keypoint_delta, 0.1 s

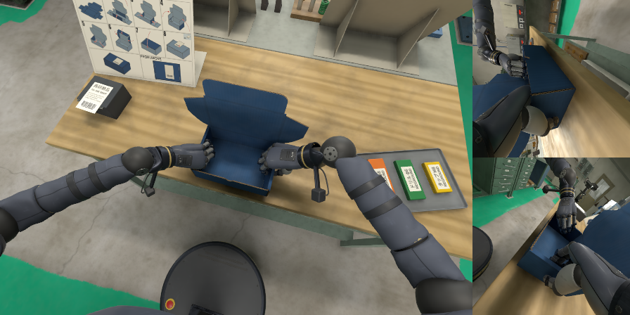R 103 629 217, -8 100 2, -96 -8 27, 12, tips 15 35 123, 21 62 124, 4 62 124, -13 62 121, -27 61 109. L -112 648 295, 21 70 68, -96 0 29, 4, tips 15 -37 124, 20 -56 125, 4 -56 125, -12 -57 121, -27 -56 109. Base. Camera 1527, -1 92 39, 100 1 0

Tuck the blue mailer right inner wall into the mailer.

R481502505532496490523505493t500500499i500501500m500501500r500501500l500503500 L500500500505500498496499501t501474488i500515494m500510495r500501499l500501500 B500500500
